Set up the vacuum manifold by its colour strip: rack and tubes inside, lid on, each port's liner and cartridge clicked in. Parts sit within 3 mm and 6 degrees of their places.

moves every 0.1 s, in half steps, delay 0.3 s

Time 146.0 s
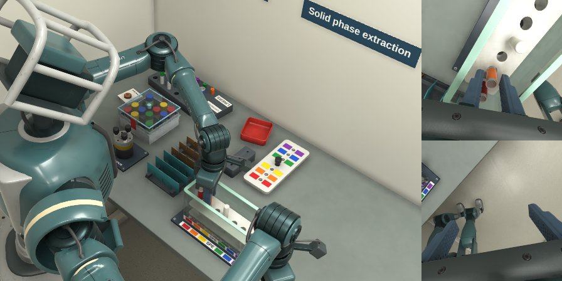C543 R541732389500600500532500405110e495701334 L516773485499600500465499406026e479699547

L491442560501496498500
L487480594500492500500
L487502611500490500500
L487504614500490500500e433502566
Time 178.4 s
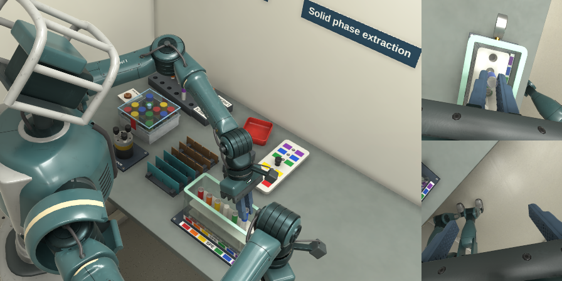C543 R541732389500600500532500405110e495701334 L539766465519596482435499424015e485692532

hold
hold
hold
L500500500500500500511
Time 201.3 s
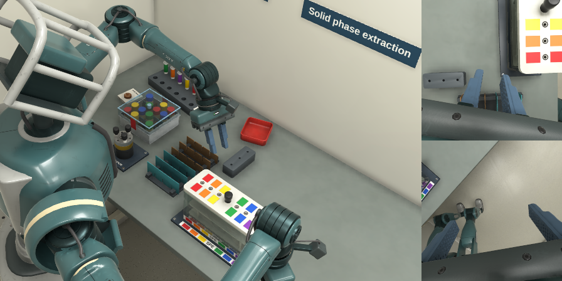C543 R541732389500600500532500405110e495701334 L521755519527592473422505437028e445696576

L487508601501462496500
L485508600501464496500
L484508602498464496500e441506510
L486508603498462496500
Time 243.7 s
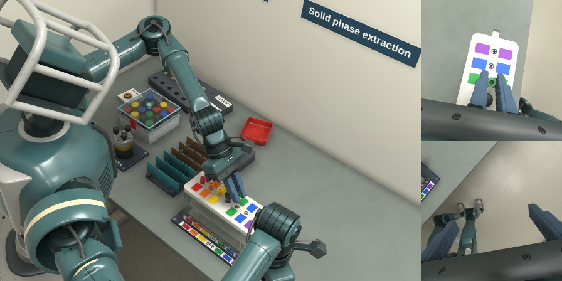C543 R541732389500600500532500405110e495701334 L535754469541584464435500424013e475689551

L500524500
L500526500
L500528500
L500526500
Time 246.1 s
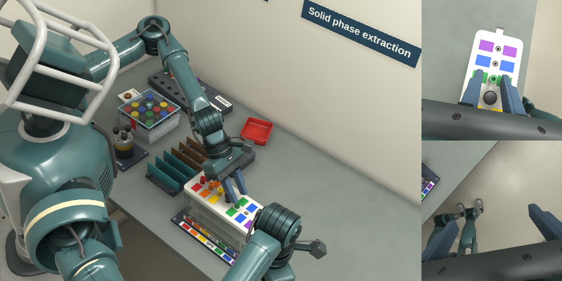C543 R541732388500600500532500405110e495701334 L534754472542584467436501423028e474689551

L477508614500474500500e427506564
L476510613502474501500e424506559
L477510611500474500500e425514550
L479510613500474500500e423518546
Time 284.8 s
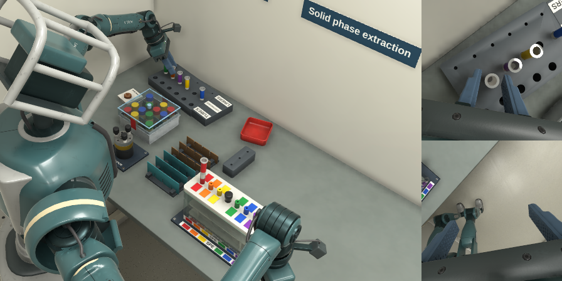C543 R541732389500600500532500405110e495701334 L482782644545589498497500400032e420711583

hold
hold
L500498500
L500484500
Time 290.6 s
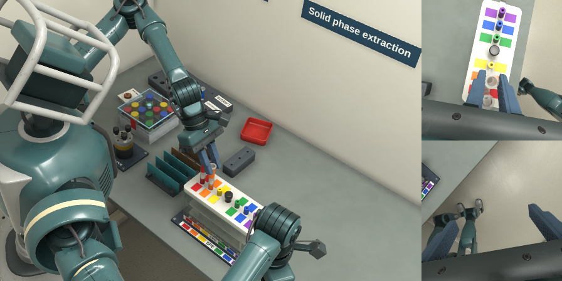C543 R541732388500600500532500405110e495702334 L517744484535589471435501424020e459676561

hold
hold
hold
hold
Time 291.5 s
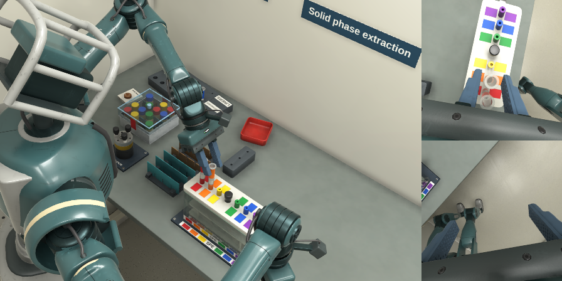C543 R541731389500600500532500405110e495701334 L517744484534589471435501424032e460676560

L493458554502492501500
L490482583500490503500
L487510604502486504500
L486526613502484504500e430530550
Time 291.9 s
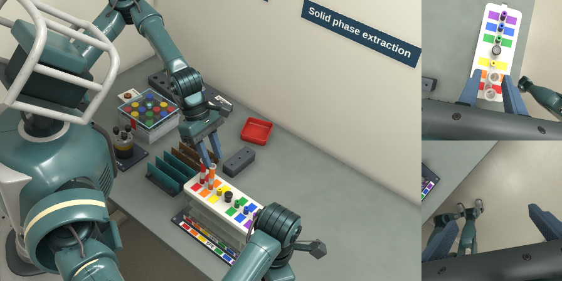C543 R541732388500600500532500405110e495701334 L517736489535590473437501422035e454673563

L486526613502486504500e429530545
L484524612502486504500
L484524612504484505500
L485526614504484505500
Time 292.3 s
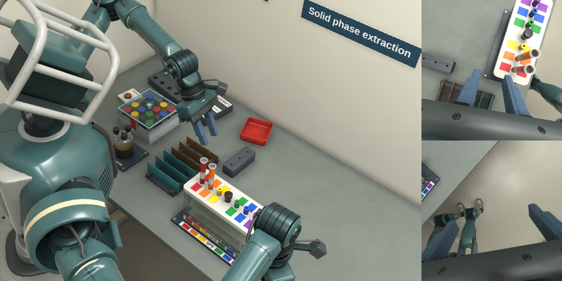C543 R541732389500600500532500405110e495701334 L514739509535591476444500417035e443677572

L486524613502484504500
L486526613501484506500
L485526614503484507500e449528513
L486524613504486505500e454524509
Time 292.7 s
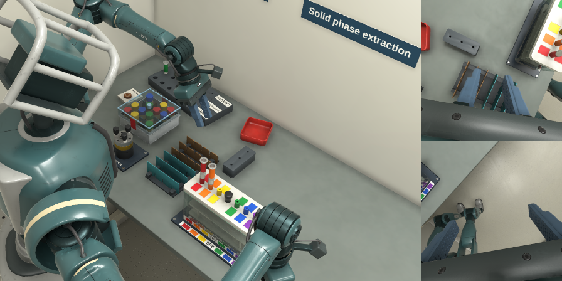C543 R541732389500600500532500405110e495701334 L509745535534592482455499411035e425688581

L487522611502486504500e461522507
L485524610502484504500e468520504
L484526612502484504500e473518503
L484524612502486504500e482514502
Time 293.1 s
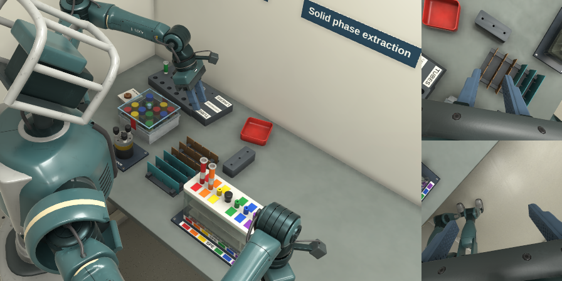C543 R541731388500600500532500405110e495701334 L506750559533594486465498406035e415693583

L485524614502484504500
L486524613504484505500
L484526612504484505500
L486526613502486504500
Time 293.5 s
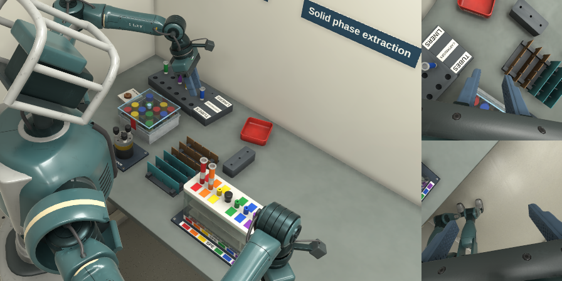C543 R541732389500600500532500405110e495702334 L502755583531595490475498403035e411697583

L486524613502484504500
L485524610502484504500
L486528608502486504500
L487542597502488504500
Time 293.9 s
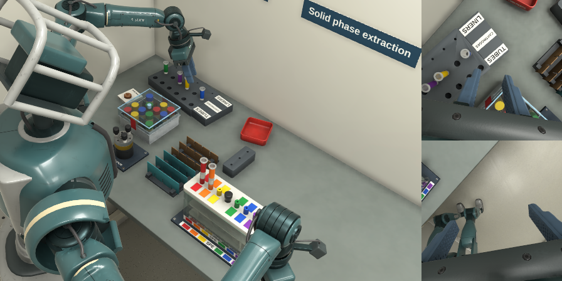C543 R541731389500600500532500405110e495702334 L499760604529596494485499401035e412698583

L490554576502488504500
L493556547
L498544520
L501524506
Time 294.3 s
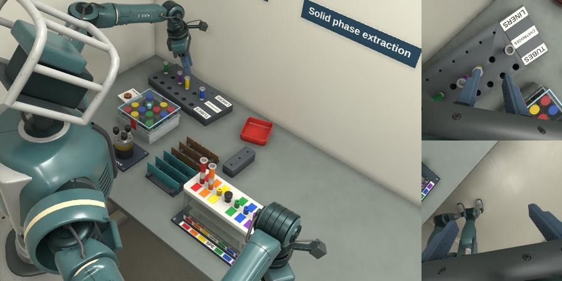C543 R541732389500600500532500405110e495702334 L495767625526596498495499400035e420700583

hold
hold
hold
L501514498
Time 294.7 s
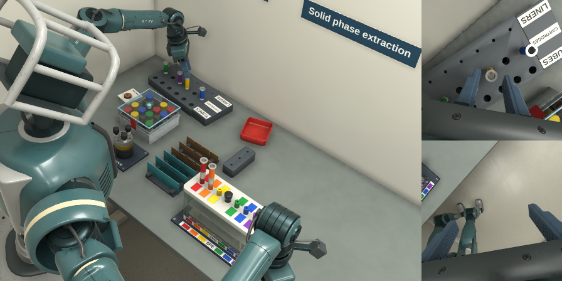C543 R541732389500600500532500405110e495702334 L495775629525597499497500400035e425704583

L501530498
L501538498
L500534500
L501522498
hold
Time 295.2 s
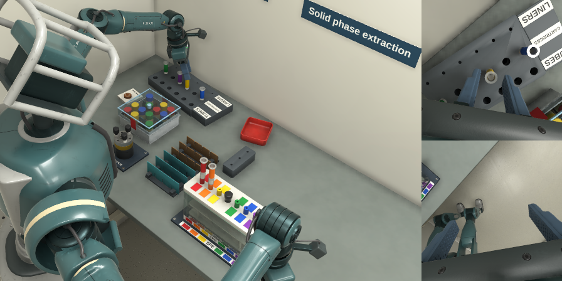C543 R541732389500600500532500405110e495702334 L495779629525597499497500400035e426705583

hold
L497500500500500500465
hold
hold
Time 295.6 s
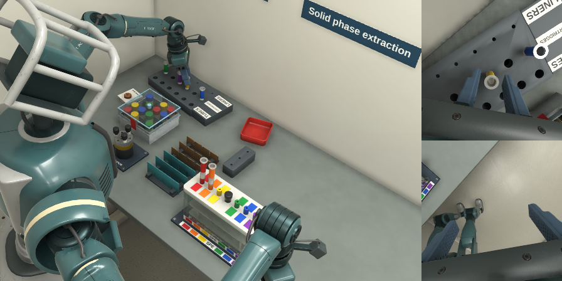C543 R541732389500600500532500405110e495702334 L495782629526597499497500400035e427707583

hold
hold
hold
L500496500
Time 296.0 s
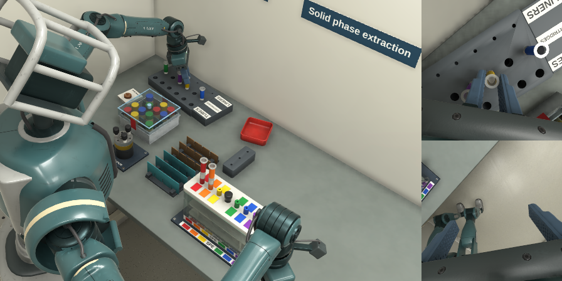C543 R541732389500600500532500405110e495702334 L495782629526597499497500400020e427707583

L502482501
L500462500
L501430498
L501404496
L505394479
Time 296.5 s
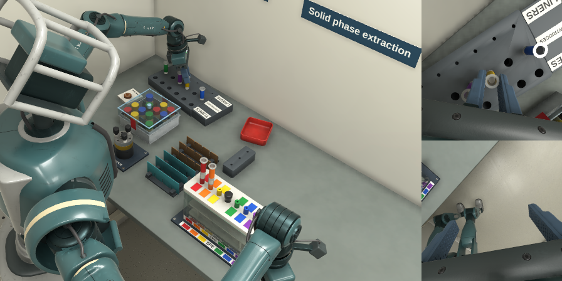C543 R541732389500600500532500405110e495702334 L495780629526597499497500400020e426705583

L509402457
L514428429500508500500e468470500
L520452406500516500500
L524474391500518500500
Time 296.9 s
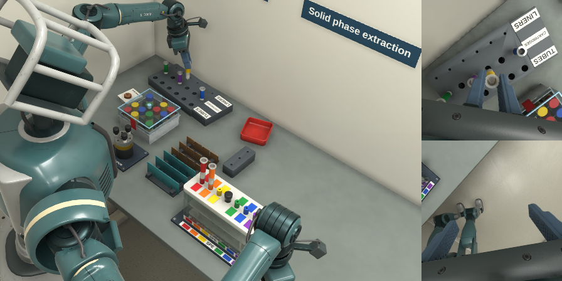C543 R541732389500600500532500405110e495702334 L496761626526597499497500400020e420698583

L525484385500518500500
L524488387500516500500
L524486387497516500500
L524486387497516500500
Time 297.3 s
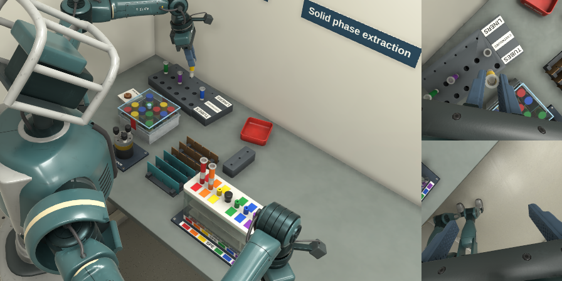C543 R541732389500600500532500405110e495702334 L500752609526597498488501401020e416696583

L525488385500516500500e525482496
L526488388500516500500e529476494
L526486388498516499500e536474491
L523488389497514500500
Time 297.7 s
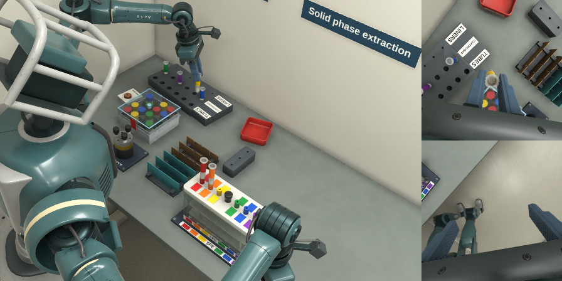C543 R541732389500600500532500405110e495702334 L505749585525597494477500403020e417694583

L524488387499514502500
L524486387500516500500
L524486387498516499500
L524486387498516499500e561470473
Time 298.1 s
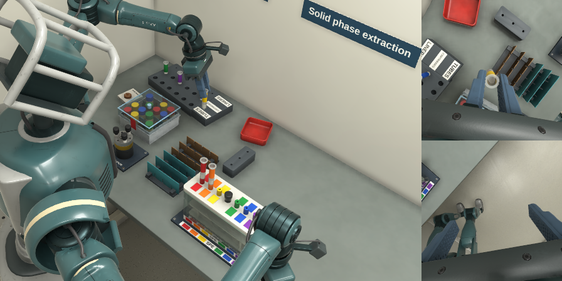C543 R541732389500600500532500405110e495702334 L511746562524597491466500406020e424689581

L523488389500516500500e566466466
L524486387500516500500e570470461
L524488387498516499500e570476457
L525488385497516500500e570476450
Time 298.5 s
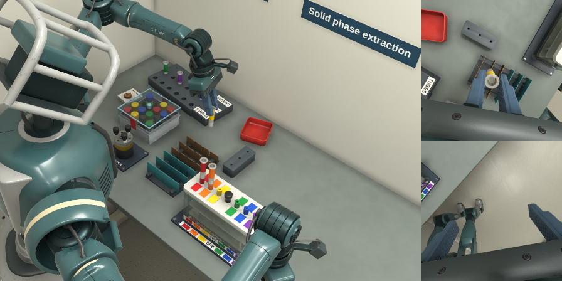C543 R541732389500600500532500405110e495701334 L516743538523597489456500410020e437684577

L523486389499514502500
L524486387500516500500
L520488389498516499500
L508496393498514499500
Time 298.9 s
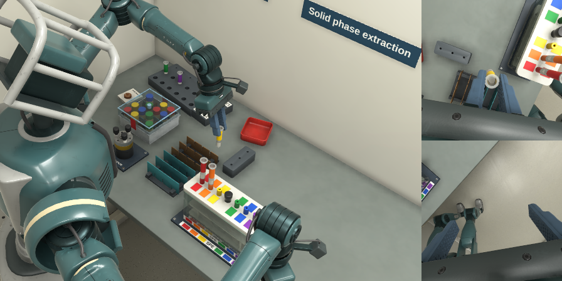C543 R541732389500600500532500405110e495701334 L523740511521597486445500417020e456677564

L490502400498510499500
L481508427
L480510456
L487508481
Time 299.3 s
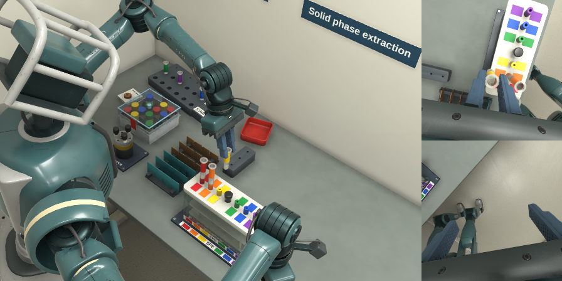C543 R541732389500600500532500405110e495701334 L526739491520597484437500422020e465675554

hold
hold
hold
L500508500502500501500
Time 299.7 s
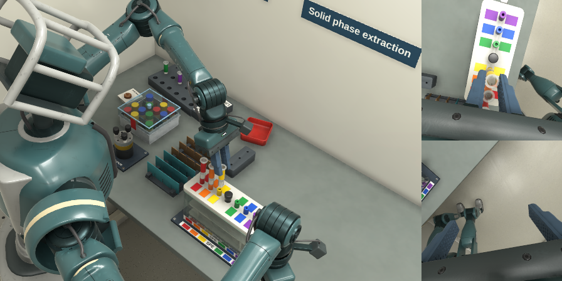C543 R541732389500600500532500405110e495701334 L523740480520596483435500424020e469674549

L498516499502500504500
L498522499e506504495
L500524500e503500495
L499526502e504506498
L499532502
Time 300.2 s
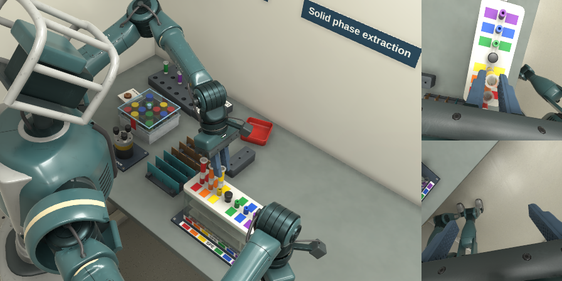C543 R541732389500600500532500405110e495701334 L523742479519597484435500424020e470674549

L499530502
L499526502
hold
hold
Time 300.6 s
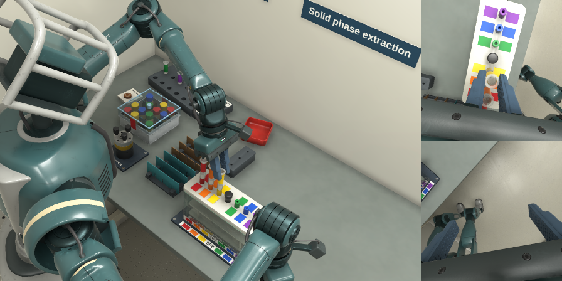C543 R541731388500600500532500405110e495701334 L523744479520597483436500424020e470674548

L499512502
L499502502
L499500502
L499500502502500501512
hold
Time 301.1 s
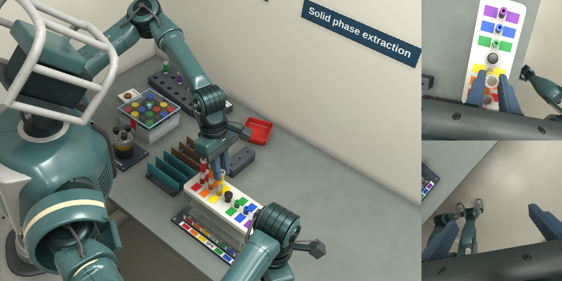C543 R541732388500600500532500405110e495702334 L523744479519597483436500424020e470675548

hold
hold
L500498500
L500484500
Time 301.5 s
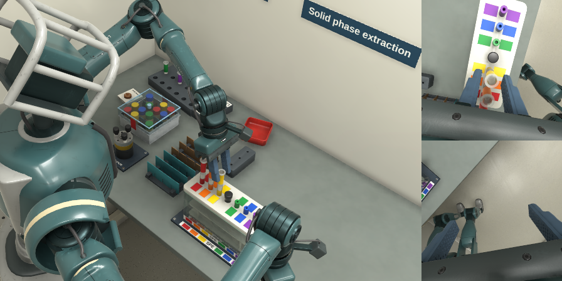C543 R541731389500600500532500405110e495702334 L522744480518597484435500424032e470675548

L499468504
L495464524501492498503
L490472549501482498500
L483492576502472497500
L477510594501466496500
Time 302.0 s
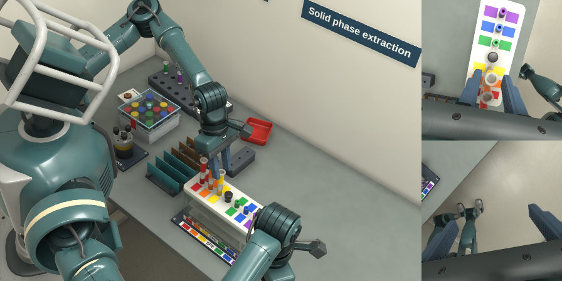C543 R541732389500600500532500405110e495701334 L522741480518597484435500424032e470673548

L476516603501462496500e434498558
L474518605502460497500e433500553
L477518604503460495500e434506551
L476518603503462495500e433514548
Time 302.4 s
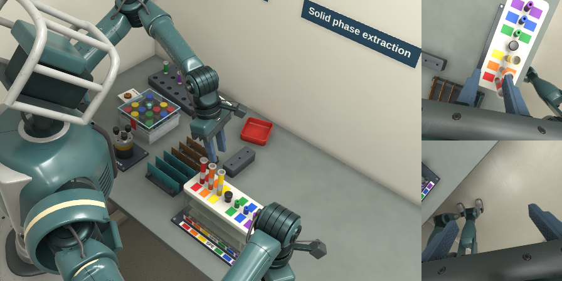C543 R541732388500600500532500405110e495702334 L519739494523597489451502413035e460672558

L474516605502462497500e433518543
L474516605502462497500e432522540
L476516603502462497500e434524537
L474518605503462495500e434540537
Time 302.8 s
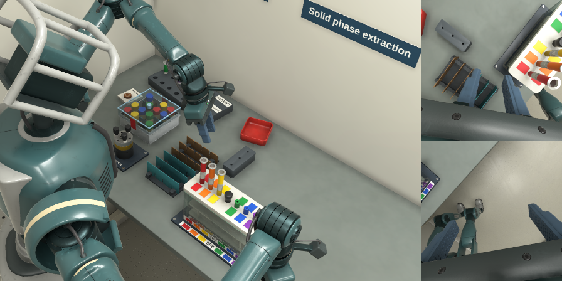C543 R541731389500600500532500405110e495701334 L513742516529596497477504403035e445673569

L473518606503462495500e433552536
L473518606502460497500e437554529
L474516605502460497500e439552523
L473516606503462495500
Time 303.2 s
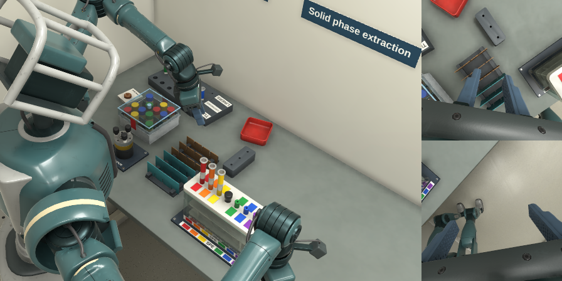C543 R541732389500600500532500405110e495701334 L507746538531595507505505400035e431679577

L474516605503462495500
L473516603502462497500
L472516605502460497500
L473516603503462495500
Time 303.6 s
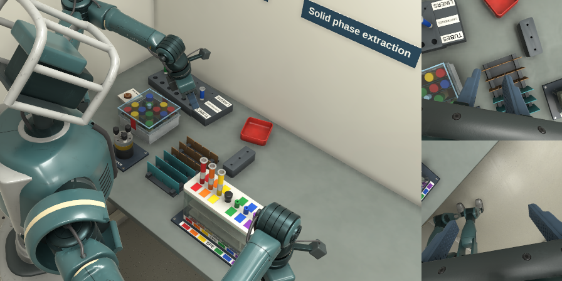C543 R541732388500600500532500405110e495702334 L501750560530594517533506406035e417691582

L472516605503460495500
L472516605502462497500
L471516602502462497500
L470518604503462495500
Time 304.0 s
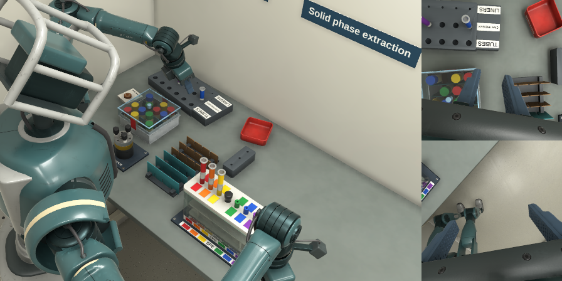C543 R541732389500600500532500405110e495702334 L494754585527592528561506421035e405699583

L471518602503462495500
L471516602503460495500
L471516602501462496500
L471516602501462496500
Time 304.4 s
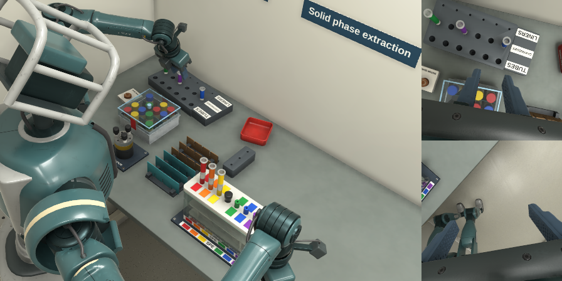C543 R541732389500600500532500405110e495702334 L488757604521591535578505438035e402702583

L472516601503462495500
L472518601503462495500
L476516586503462495500
L479518574502464497500
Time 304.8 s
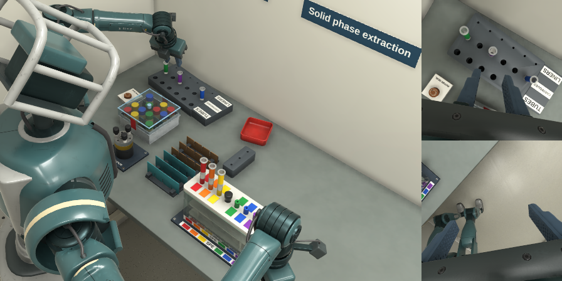C543 R541732389500600500532500405110e495702334 L482761625513591540593503463035e403702583

L483532562502474497500
L486548554501484498500
L489552536
L496544517
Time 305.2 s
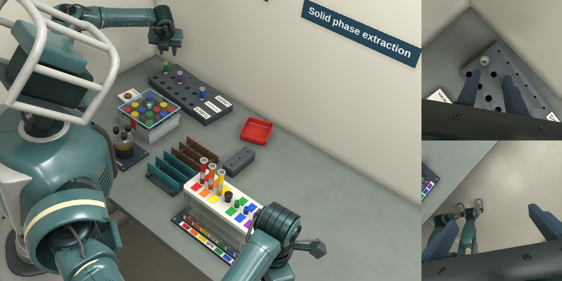C543 R541732389500600500532500405110e495702334 L476765646503589545600501492035e411702584

L500524503
hold
hold
hold
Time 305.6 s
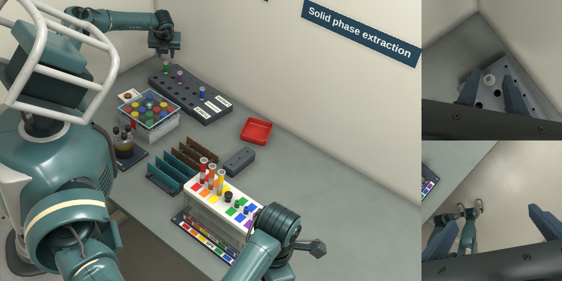C543 R541732389500600500532500405110e495702334 L473774652501589545600500497035e416704584

L498500499500496500500
L498500499500490500500
L500500497500482500500
L501500498500476500500
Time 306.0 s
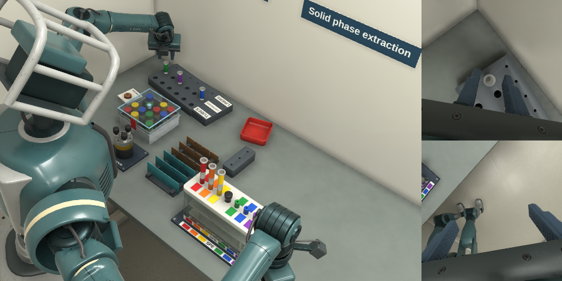C543 R541732389500600500532500405110e495702334 L474775652501589545600500497035e416704584

L500500497500470500500
L498502496500468500500
L497502498500470500500
L500500497500474500500
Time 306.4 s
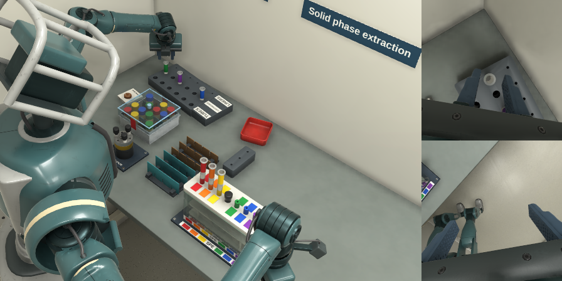C543 R541732389500600500532500405110e495702334 L473774652495589545599500512035e420704584

L500500497500480500500
L500500497500486500500
hold
hold
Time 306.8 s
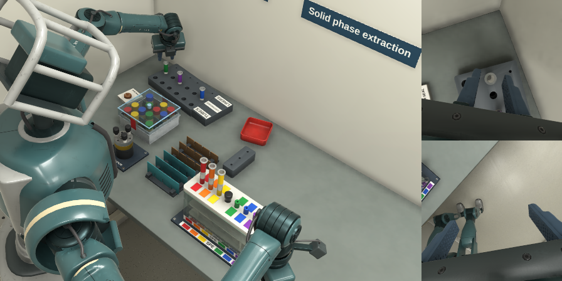C543 R541732389500600500532500405110e495702334 L473775651486589544595500530035e424704583

L499516504
L498530506
L499538504
L500534503
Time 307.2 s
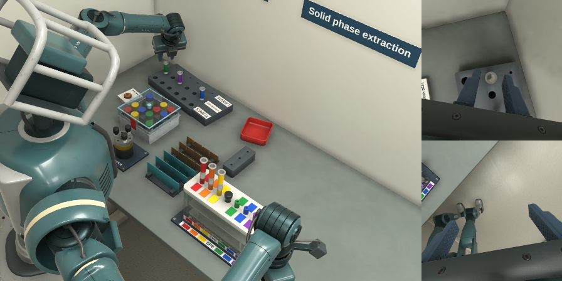C543 R541732389500600500532500405110e495702334 L473775651484589543593500536035e426705583

L500522500
Le509496501
L500500500
L502498501500500500465
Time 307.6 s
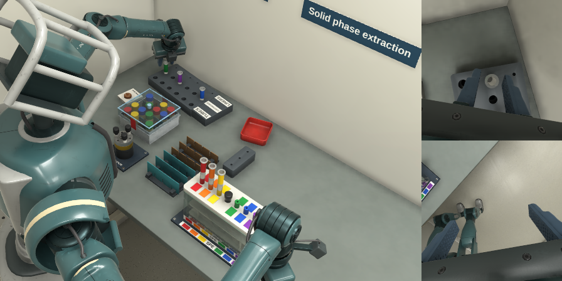C543 R541732389500600500532500405110e495702334 L473781652484589543593500536035e428708582

hold
hold
hold
hold
